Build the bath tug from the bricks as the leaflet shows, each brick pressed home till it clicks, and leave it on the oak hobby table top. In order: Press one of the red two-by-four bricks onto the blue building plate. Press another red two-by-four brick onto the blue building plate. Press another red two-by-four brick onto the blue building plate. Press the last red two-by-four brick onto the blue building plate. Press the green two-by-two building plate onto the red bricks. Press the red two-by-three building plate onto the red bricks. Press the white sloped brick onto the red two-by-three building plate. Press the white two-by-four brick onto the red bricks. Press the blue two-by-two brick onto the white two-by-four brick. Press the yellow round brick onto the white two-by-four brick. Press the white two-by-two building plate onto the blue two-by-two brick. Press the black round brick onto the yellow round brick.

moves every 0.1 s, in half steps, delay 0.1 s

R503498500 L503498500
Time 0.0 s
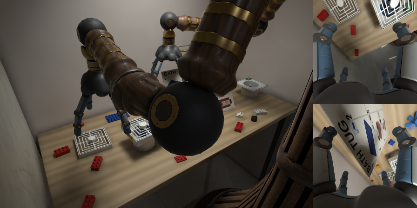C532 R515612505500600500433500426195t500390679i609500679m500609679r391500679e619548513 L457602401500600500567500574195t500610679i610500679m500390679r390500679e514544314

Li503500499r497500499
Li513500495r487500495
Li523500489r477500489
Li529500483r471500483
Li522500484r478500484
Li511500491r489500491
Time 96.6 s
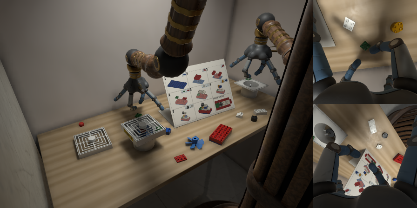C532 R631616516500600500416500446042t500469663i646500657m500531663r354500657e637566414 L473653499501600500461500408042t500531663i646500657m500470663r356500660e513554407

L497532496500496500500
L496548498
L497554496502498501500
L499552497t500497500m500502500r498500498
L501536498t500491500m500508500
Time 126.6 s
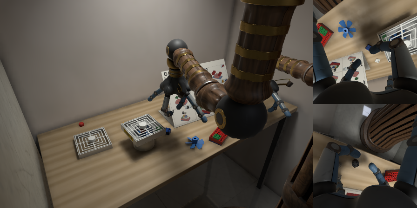C532 R638648475509593464403500476042t500469663i646500657m500531663r356499659e656566400 L521628448500600500438500421041t500531663i646500657m500470662r354500658e549567348

R498484504502500501500r500501499
R497490514505496503500r495501496
R492496539511490504500r495500496
R488498568520486504500r495500496
R484498587527482508500
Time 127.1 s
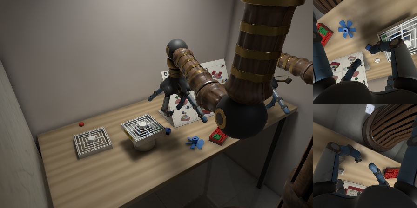C532 R636646484509596472405500469042t500469663i646500657m500531663r355500658e655566403 L521628448500600500438500421041t500531663i646500657m500470662r354500658e549567348

R481498597530480512500
R482500595530480512500
R484504587527482513500
R490516561522486510500
R494526536515492506500
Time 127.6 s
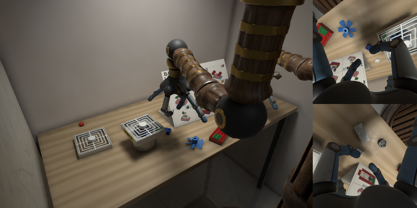C532 R631648509501600496412499453042t500469663i646500657m500531663r355500659e653566410 L521628448500600500438500421041t500531663i646500657m500470662r354500658e549567348

R497524514
R499516502
hold
hold
hold
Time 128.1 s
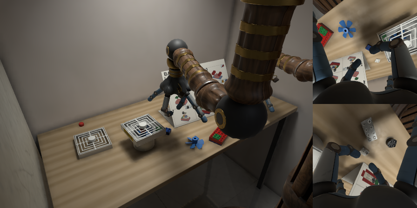C532 R631652511500600500412500452042t500469663i646500657m500531663r355500659e653566410 L521628448500600500438500421041t500531663i646500657m500470662r354500658e549567348

hold
hold
R501504498500498500500
R500510500500494500500
R500524500502488501500
R500536500502484501500
